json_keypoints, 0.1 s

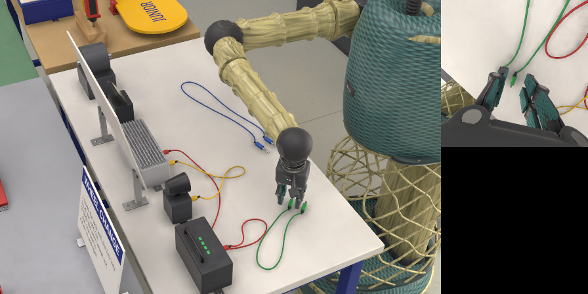R 488 323 68, -10 -17 -98, 85 -53 0, 34. Camera 966 1433 1313, -18 -72 -67, -97 23 2
{"arm": {"points": [500.5, 342.5, 185.8, 465.2, 336.9, 68.1, 511.4, 308.2, 68.2]}}

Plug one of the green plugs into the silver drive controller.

{"arm": {"points": [500.3, 342.3, 183.7, 465.0, 337.1, 65.9, 511.1, 308.3, 65.9]}}
